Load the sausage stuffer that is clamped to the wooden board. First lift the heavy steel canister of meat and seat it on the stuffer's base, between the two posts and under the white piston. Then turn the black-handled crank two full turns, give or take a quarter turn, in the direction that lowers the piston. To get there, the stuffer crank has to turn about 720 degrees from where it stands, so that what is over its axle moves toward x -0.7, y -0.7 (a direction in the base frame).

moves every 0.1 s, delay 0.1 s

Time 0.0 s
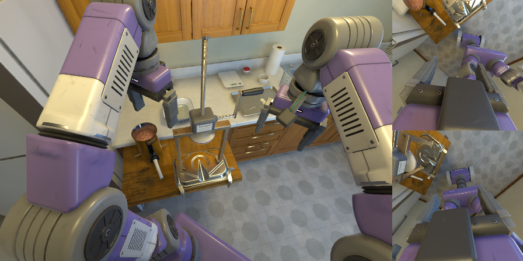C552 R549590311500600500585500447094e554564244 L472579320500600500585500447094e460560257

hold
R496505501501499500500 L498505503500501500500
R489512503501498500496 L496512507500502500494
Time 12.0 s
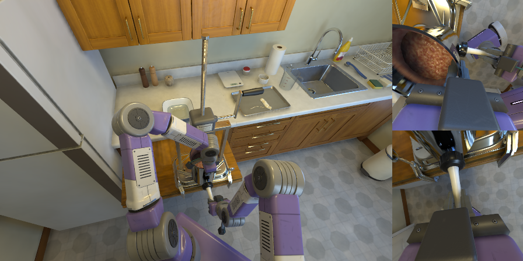C552 R516728313474583549596516522018e548606289 L511699337501600498522498402008e453593326

hold
hold
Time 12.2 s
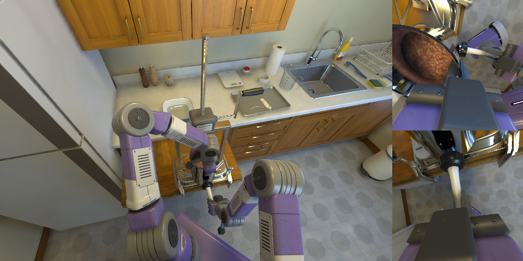C552 R516728313474583549596517522018e547606290 L510699337501600498522498402008e452593326

R499496508 L502497497
R499500507 L502500498504501501500
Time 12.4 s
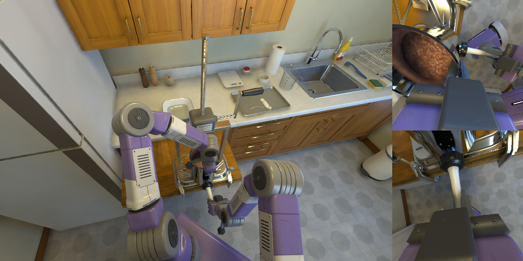C552 R516728313474583550596516522018e547606290 L510699337501600498522498402008e453593326

R499502506504502501500 L502502498
R499503506 L502501499
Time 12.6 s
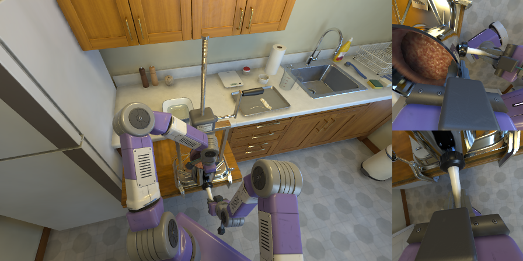C552 R516729313474583550596517522018e547608290 L510700337501600498522498402008e453594327

R499503506 L501500499504501501500e503501501
R499503504 L501501500503501501500
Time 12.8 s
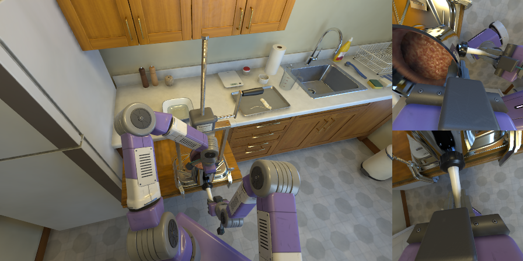C552 R516731313474582551596517521018e547610291 L511702337501600499521499402008e453595328

R500502503502501500500 L501501502
R500501503 L501500502502501501518
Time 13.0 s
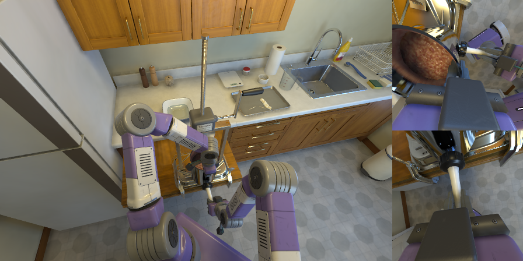C552 R516732314474582552596517521018e547612293 L511703337501600500520500402008e453596329

L501500503
hold
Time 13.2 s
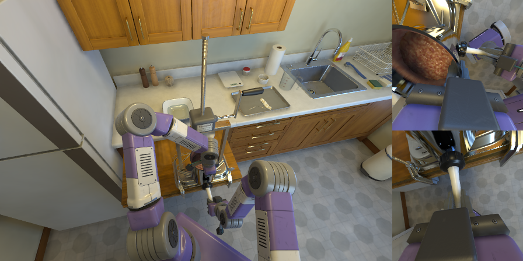C552 R516733315475581553596516521018e547612293 L511703337501600501520500402008e454596330

R501499502
hold
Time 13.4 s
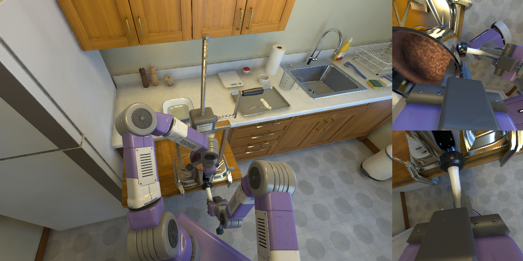C552 R516733315475581553596516521018e547612293 L511703338501600501519501402023e454596329

hold
L499498500
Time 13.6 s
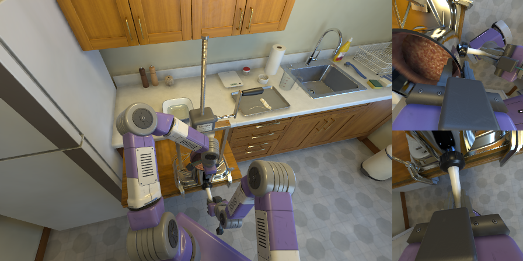C552 R516733314475581553596516521018e547612293 L511703338500600501519501402026e454596329

L500490500
L500480500
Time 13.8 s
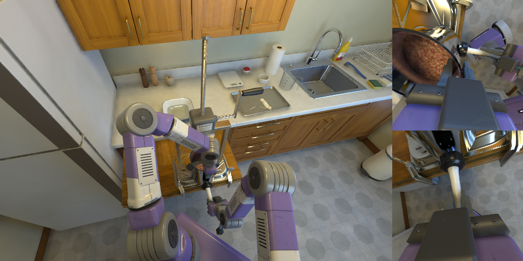C552 R516733314475581553596516521018e547612293 L511702338500600502519502402026e454596329

L500468500
L499459500499500500505
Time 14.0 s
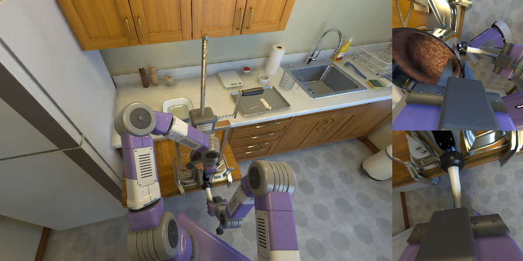C552 R516733314475581553596516521018e547612293 L511698338500600502519502402026e453593327

L496454498
R501499503 L491454493500500500514e487472467
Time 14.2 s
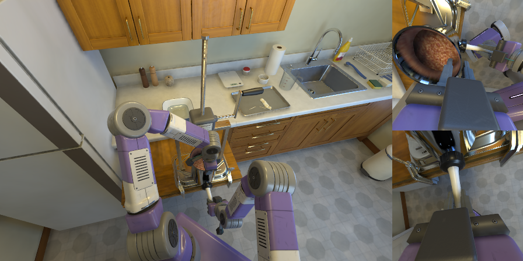C552 R516733315475581553596516521018e547612293 L511690338500600501519501402026e451587322

R499499510 L481461485500499500500
R497499518 L472469478499499500525
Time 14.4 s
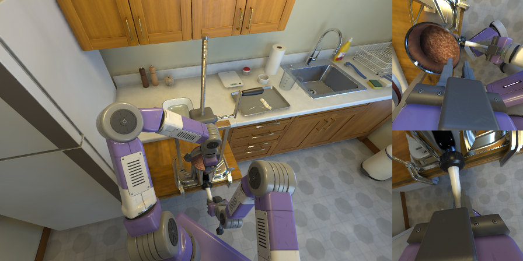C552 R516733314474581552596516521018e547612293 L509679336500600502519502402026e449581315

R496499523 L468476476498499500500
R496499523 L467480476498499501509
